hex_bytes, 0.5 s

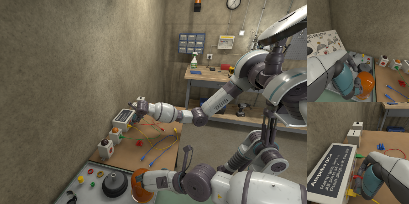R -172 767 1012, -53 85 -7, 36 30 89, 0, tips 25 42 133, 27 70 135, 9 56 78. L -11 583 409, -15 77 62, 97 0 23, 11, tips 24 -36 133, 26 -81 135, 8 -54 93. Base. Camera 803, 0 49 87, 100 1 0

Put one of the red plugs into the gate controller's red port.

82080480A800800800FFF8108417DC80C7C27DE800800800800800800800800800E7A800800800800800800800800800800800800
